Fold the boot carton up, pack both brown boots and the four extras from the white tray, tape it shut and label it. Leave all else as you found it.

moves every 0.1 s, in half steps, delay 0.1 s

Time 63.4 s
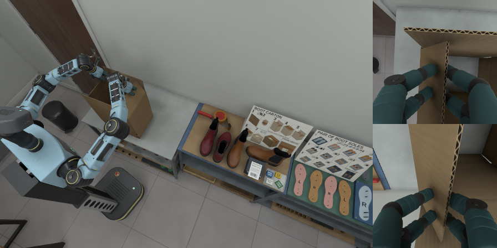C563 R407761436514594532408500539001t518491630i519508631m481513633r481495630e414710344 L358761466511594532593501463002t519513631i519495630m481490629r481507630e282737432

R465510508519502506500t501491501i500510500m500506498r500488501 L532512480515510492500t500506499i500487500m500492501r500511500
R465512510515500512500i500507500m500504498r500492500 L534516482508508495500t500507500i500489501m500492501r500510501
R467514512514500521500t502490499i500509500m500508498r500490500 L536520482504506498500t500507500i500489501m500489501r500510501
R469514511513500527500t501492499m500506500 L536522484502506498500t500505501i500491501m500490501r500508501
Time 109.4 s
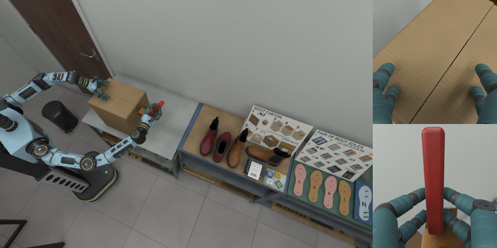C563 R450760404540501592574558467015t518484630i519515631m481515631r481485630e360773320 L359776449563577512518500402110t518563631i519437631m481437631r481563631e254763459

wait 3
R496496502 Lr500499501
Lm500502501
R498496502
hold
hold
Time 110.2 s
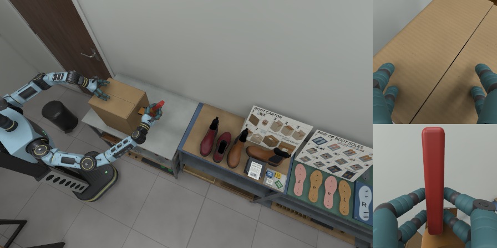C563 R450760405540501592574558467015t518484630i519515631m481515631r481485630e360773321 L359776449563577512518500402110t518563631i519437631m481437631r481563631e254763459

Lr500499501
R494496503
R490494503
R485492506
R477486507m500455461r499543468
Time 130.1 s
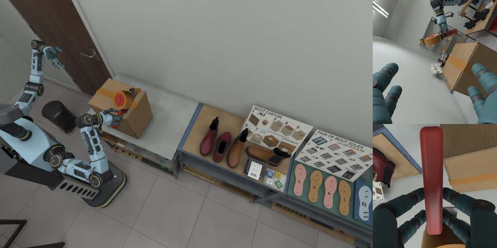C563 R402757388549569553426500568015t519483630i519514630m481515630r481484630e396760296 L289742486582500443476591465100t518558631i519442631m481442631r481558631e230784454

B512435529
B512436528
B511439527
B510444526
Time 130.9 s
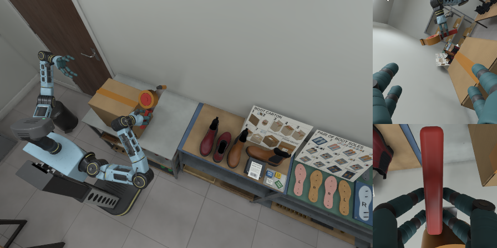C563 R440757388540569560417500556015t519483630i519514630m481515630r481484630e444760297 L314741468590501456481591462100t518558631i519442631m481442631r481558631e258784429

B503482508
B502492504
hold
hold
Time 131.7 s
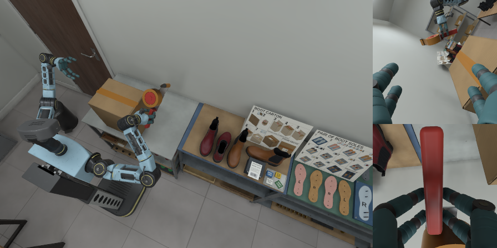C563 R444757389539569561416500554015t519483630i519514630m481515630r481484630e449760298 L316742467591500458482591462100t518558631i519442631m481442631r481558631e261784427

hold
hold
hold
R498504496e500508504 L498506496e502506502
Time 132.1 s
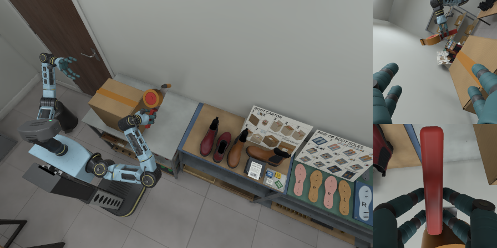C563 R444757389539569561416500554015t519483630i519514630m481515630r481484630e449760298 L316742467591500458482591462100t518558631i519442631m481442631r481558631e261784427

R498520496e500522504 L500522496e502522502
R500540496e500540502 L500540496e502540500
R498550498e500548498 L498554498e502550500
R498552498e500550498 L498556498e500552500
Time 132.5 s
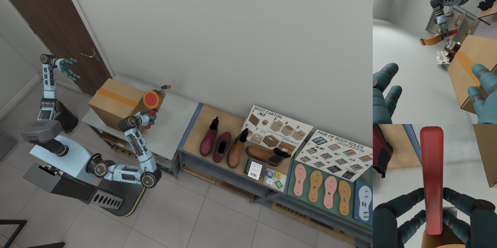C563 R444762389539569560416500554015t519483630i519514630m481515630r481484630e449766297 L316746467591500458482591462100t518558631i519442631m481442631r481558631e261790427

R498546496e500548502 L498548496e502548502
R498528496e501538506 L498530496e502534504
hold
R498500496 L498502496
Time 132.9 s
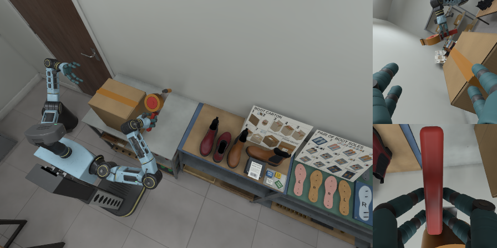C563 R444769389539569560416500554015t519483630i519514630m481515630r481484630e449773298 L316754467591500458482591462100t518558631i519442631m481442631r481558631e261797427

hold
hold
hold
R498500498 L498502496
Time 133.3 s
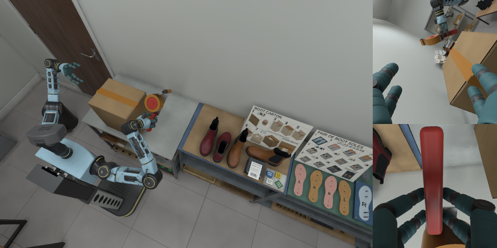C563 R444769389539569561416500554015t519483630i519514630m481515630r481484630e449773298 L316754467591500458482591462100t518558631i519442631m481442631r481558631e261797427

R500508500500500500500 L500508496496500502500
R500522500496500502500 L502520496490500505500
R500546504491500507500 L505536493479500508500
R503568508487500509500i500459471r500545463 L509554493471500513500
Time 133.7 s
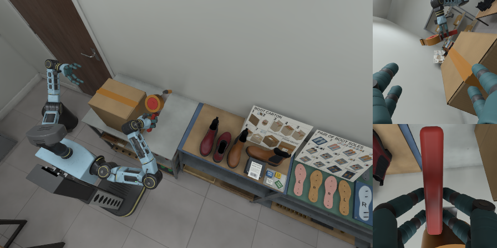C563 R444772390539571559416501554015t519483630i519514630m481515630r481484630e449773298 L317756467591501458480589459100t518558631i519442631m481442631r481558631e260798427

R503592514481500514500 L511572491462500516500
R506608515477500515500 L513584491456500521500
R506618517476500517500 L515590488452500521500
R506620517476500517500 L515592488450500524500
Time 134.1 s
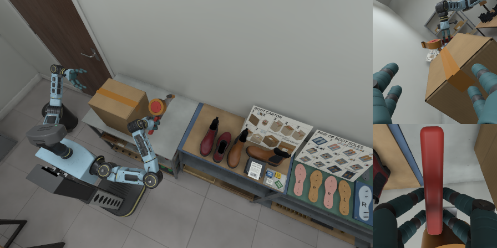C563 R445792393531582548416500554015t519483630i519514630m481515630r481484630e450776299 L319771465591500458471572437100t518558631i519442631m481442631r481558631e257808423

R506620517476500517500 L515594488450500524500
R506620515476500517500 L515594490450500524500
R506620517476500517500e504512536 L515594490450500524500
R508620517476500517500 L515594488450500524500
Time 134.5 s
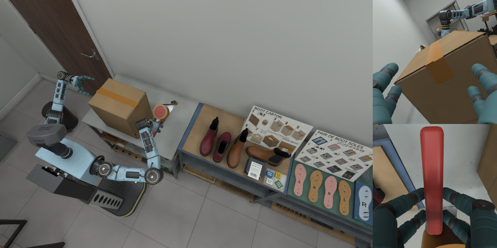C563 R447813396522591534416500554015t519483630i519514630m481515630r481484630e451779304 L322787464591500458463545419100t518558631i519442631m481442631r481558631e255816418

R508620517476498517500 L515594488450500524500
R506620517475498515500 L515592488450500524500
R506618517477500515500 L515588490452500521500
R506614515479500514500 L513582491456500521500e495516487
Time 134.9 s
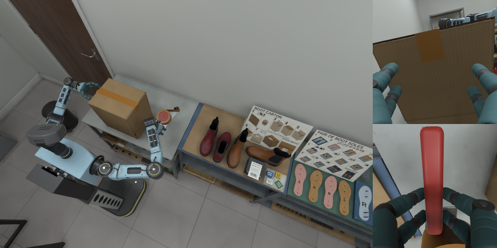C563 R448835399512598518416500554015t519483630i519514630m481515630r481484630e451783313 L325803463591500458459513410100t518558631i519442631m481442631r481558631e254821414

R505608513481500512500 L511568491466500516500
R503598510485500510500e494524553 L507552491473500513500
R501582506489500507500 L503532494483500508500
R500566502492500505500
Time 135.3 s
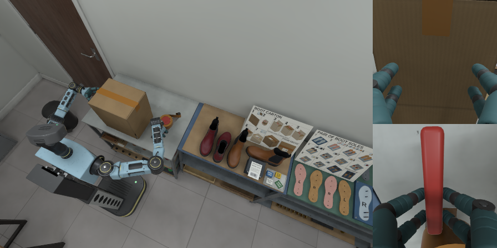C563 R449854401505600507416500554015t519483630i519514630m481515630r481484630e450787321 L327813462591499458459493409100t518558631i519442631m481442631r481558631e253823412

R500548500496500504500 L500504496
R498536498496500502500t500523489i500467480m500465477r500538475 L500500496500500502500
R498522498t500508497i500488495m500486494r500515494
R498510498t500499500i500501500m500501500r500499500
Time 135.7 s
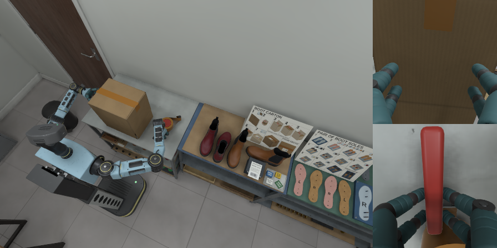C563 R449862401502600502416500554016t519483630i519515630m481515631r481483631e450790324 L327814462591500458459491409100t518558631i519442631m481442631r481558631e253823412

R500500500502500500500t500497500i500503500m500503500r500497500
R500492498t500495500i500504500m500504500r500495500
R500474498t500487501i500514500m500514500r500487500 L498498498
R500458498498500502500t500492501i500509500m500508500r500492500
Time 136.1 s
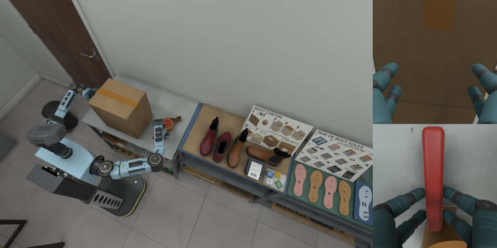C563 R449861401502600503416500554028t519477630i519521631m481521631r481477631e450790324 L327814462591500458459491409100t518558631i519442631m481442631r481558631e253823412

R500442500496500502500t500484501i500517500m500517500r500484500
R500434500496500502500t500477500i500524500m500524500r500477500
R498438500496500502500t500472500i500529500m500530500r500471500
R498452498
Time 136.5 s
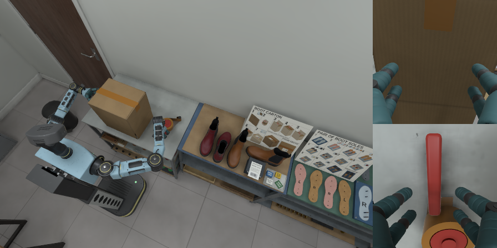C563 R449850401501600501416500554077t519452632i519545632m481545632r481455632e450787324 L327814462591500458459491409100t518558631i519442631m481442631r481558631e253823412

R500472498
R500486498
hold
hold
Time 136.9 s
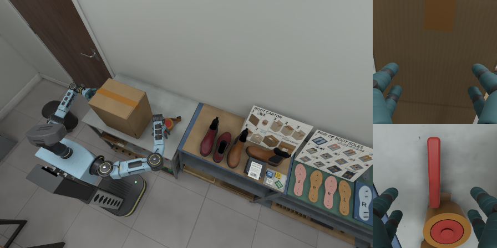C563 R449847401500600500416500554099t519442631i519557631m481558631r481442631e450786324 L327814462591500458459491409100t518558631i519442631m481442631r481558631e253823412

Ri500501500
R498498498
R496494500499502506500
R494490503500506514500
R491482507501512528500
R487474509501516542500
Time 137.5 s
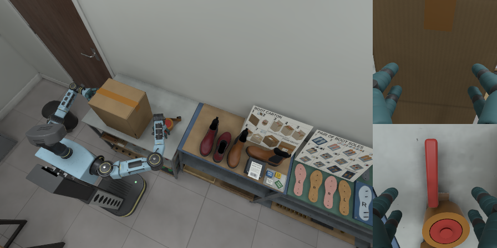C563 R448846402493600500418494557100t519442631i519558631m481558631r481442631e450786325 L327814462591500458459491409100t518558631i519442631m481442631r481558631e253823412

R483464514502522556500
R482460516501526564500e494504521
R478458517502528570500e495506525
R478456517502528570500
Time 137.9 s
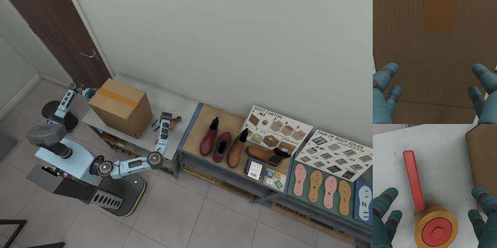C563 R444839405458591504434467567100t519442631i519558631m481558631r481442631e449787328 L327814462591500459459491409100t518558631i519442631m481442631r481558631e253823412

R478456517502528572500
R476458517502528572500
R476460517502528572500
R474460517502528572500
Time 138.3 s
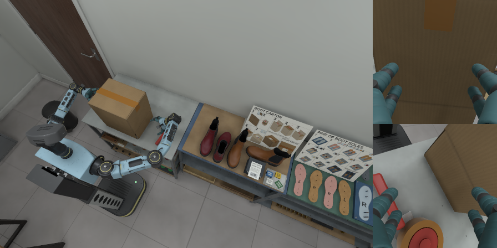C563 R439831408426566515466444576100t519442631i519558631m481558631r481442631e448791330 L327814462591500459459491409100t518558631i519442631m481442631r481558631e253823412

R473460515502528572500
R473460515502530572500
R473460515500530570500e492552485
R471462515495528569500e490558481 L500498496498500500500
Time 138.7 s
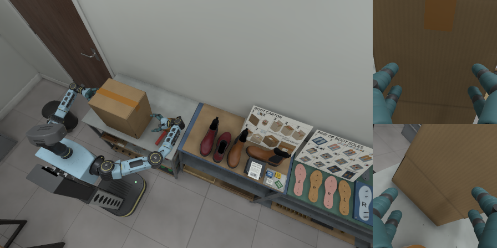C563 R435824412409530530505437578100t519442631i519558631m481558631r481442631e447798329 L327814462591500458459491409100t518558631i519442631m481442631r481558631e253823412

R471468513485524562500e486560479 L502498496494500503500
R471474511472520555500e486554481 L504500496490500503500
R473478509457514547500e486546485 L506498495487500505500
R473482509446510540500e487538491 L507498493483500508500
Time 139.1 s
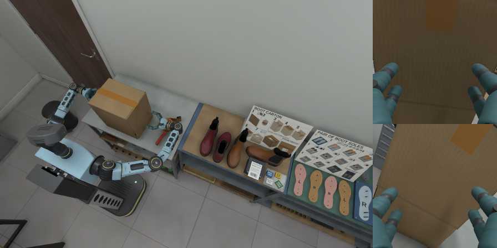C563 R430818415408503540534456583100t519442631i519558631m481558631r481442631e445807325 L328814461591500458459486410100t518558631i519442631m481442631r481558631e253823412

R473486509437504535500e484534498 L509498493479500510500
R475488509433502533500e484530504 L511498493477500511500
R475490509431500532500e483528508 L511498493477500511500
R475490509431500532500e483528510 L509498493477500509500
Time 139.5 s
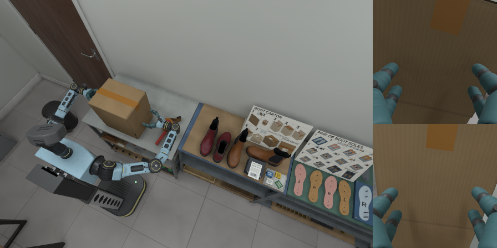C563 R426816417409500541541498591100t519442631i519558631m481558631r481442631e443812325 L330814460591500458460472413100t518558631i519442631m481442631r481558631e253823412

R479490506437502529500e489518505 L509498493479498508500
R481490506444502526500e492512505 L507500493483498508500
R484492504458500519500e494508505 L505498493487500507500
R488494501471500513500e495508507 L503498494490500505500
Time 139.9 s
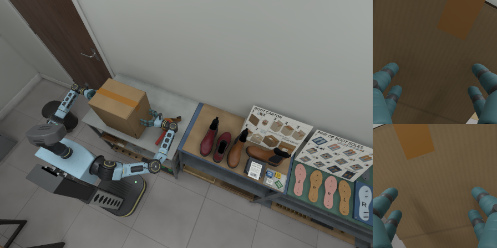C563 R423814418409500541539535585100t519442631i519558631m481558631r481442631e441815325 L331814460591500459462460416100t518558631i519442631m481442631r481558631e252823412

R494496501485500508500
hold
hold
hold
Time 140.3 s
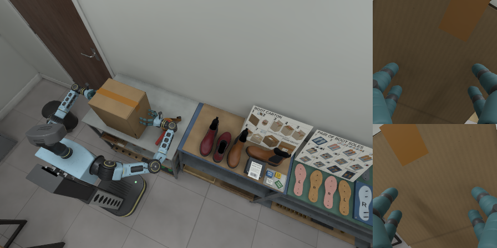C563 R422814419409500541537542582100t519442631i519558631m481558631r481442631e441816326 L332814459591500459463458417100t518558631i519442631m481442631r481558631e252823412

R496498498 L502500496
R490498503 L506500495
R483498508500498500500 L511500491500498500500
R477498513 L517498486
R473498515500496500500 L520498484500496500500
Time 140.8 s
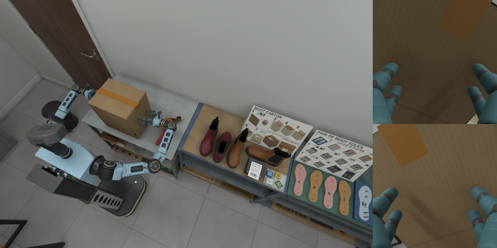C563 R420814420409500541537542583100t519442631i519558631m481558631r481442631e440816327 L334814458591500459463458417100t518558631i519442631m481442631r481558631e252823411

R472494517 L522494483
R475486515502496498500 L519486486502498498500
R481474510506498497500 L513474489506498497500
R488464503517498494500 L507464493517498492500
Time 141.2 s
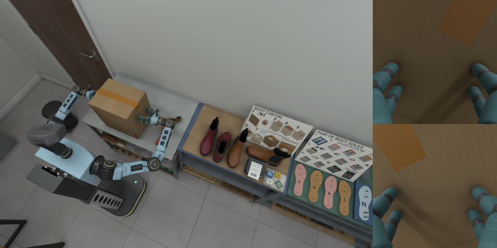C563 R416812423408500539536542584102t519442631i519560631m481559631r481442631e439816330 L337812456592500461464459416100t518558631i519442631m481442631r481559631e252824410

R492454499529498489500m500499500 L503454494529498487500
R494452497546498481500i500497501 L503452494544500481500r500498501
R494454497560500475500 L503456494558500476500
R494468497569500472500m500497501 L504468496569500470500r500497501
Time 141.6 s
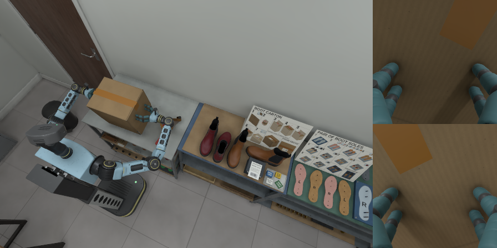C563 R416805423408500539539518591102t519442631i519560630m481559631r481442631e440815330 L337805456592500461461482409101t518559631i519442631m481442631r481560631e253824411

R494484497575498470500i500496501 L504484496575498468500t500499501
R494502497577498468500e489512511 L504502496577498468500
R492518497579498467500i500496501 L501518494577498468500
R492530497579498467500m500497501 L501530494577500468500r500496501
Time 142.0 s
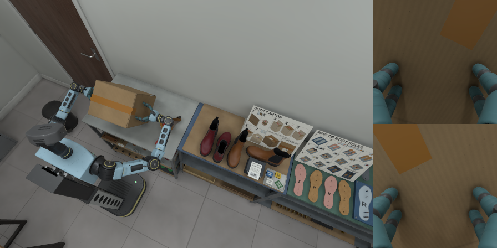C563 R416804423408500539537470588102t519442631i519559631m481559631r481442631e438817331 L337804456592500461463530412101t518559631i519442631m481442631r481560631e256826410

R494538497577498468500t500501500i500495502 L503538494577500466500t501497500m500499499
R494542497577498468500 L504542496577500466500t500497501i500504501m500504501r500493502e517520488
R494546497577498466500m500497501r500501500 L504544496577498468500t500493501i500511502m500511502r500488502
R492544497579498465500e485516508 L503540494577498468500t500491501i500514502m500514502r500484502
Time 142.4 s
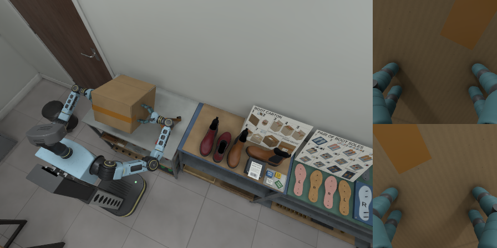C563 R416811423408499539527428564101t518442631i519559631m481558631r481441631e435822332 L337811456592500461473572436097t518557632i519445632m481445632r481558631e258830408

R492538497577500466500i500495501 L503538494577500468500t500493501i500509501m500510501r500488502
R492530499577500466500 L503530492579502467500t500498501i500503501m500503501r500496501
R492524499577500468500t500503501 L505526491579502467500t500502500i500498500m500498500r500501500
R492520499577500468500m500499500r500503501 L505520491579500469500t500503500i500496500m500496500r500503500
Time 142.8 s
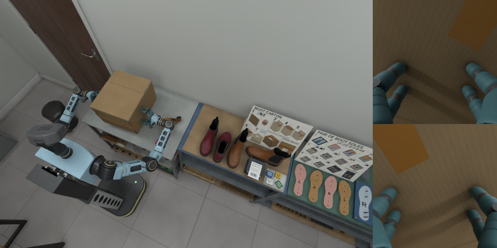C563 R416817422408500539510403524101t518440630i519557631m481557632r481440630e432825332 L336817456592499462491597476084t518552633i519451633m481451633r481550633e261833406

R492516499577500468500i500497501 L505516493579500469500t500504499i500495499m500495499r500504499
R492512499577500466500t500504501i500498500r500504501 L505514493579500469500i500495499m500495499
R492512499577500466500t500504501m500500499 L505514493579502469500i500495499m500496499r500504499
R492518499579500467500t500504501 L503518492577500470500t500502500m500497500
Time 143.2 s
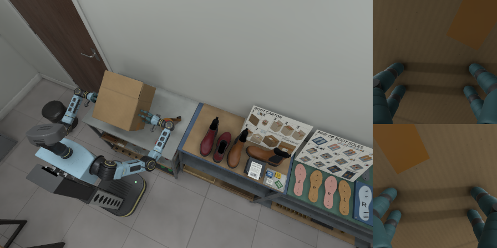C563 R416820422408500539491403478100t519441631i519557631m481557631r481441631e430827334 L336820455592499462510597522091t518555632i519449632m481447632r481553632e264835404

R492524499579500467500t500504501i500498501m500501500r500503501e489508505 L503522494577500470500i500496500m500497500r500503500
R494532497579500467500r500503501 L503532494577500468500i500496500r500503500
R494540497577500468500 L505542493577500470500
R494548497571500470500 L505550493571500470500t500501499i500497499
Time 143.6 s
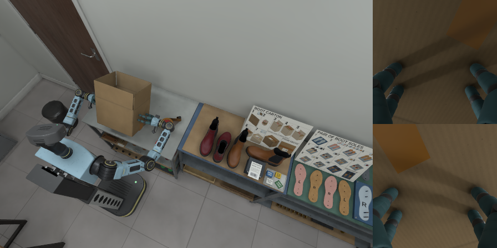C563 R416825422408500539474426438099t519442631i519558631m481557631r481442631e428828334 L336825455592499461527574562094t518556632i519446632m481445632r481555632e266836403

R492552499563500473500i500498500 L503554494564500475500
R492552499550500480500m500501500 L503552494550500480500
R494546499537500486500t500503501 L501548494537500486500r500501500
R501536494521500492500 L496538496521500492500
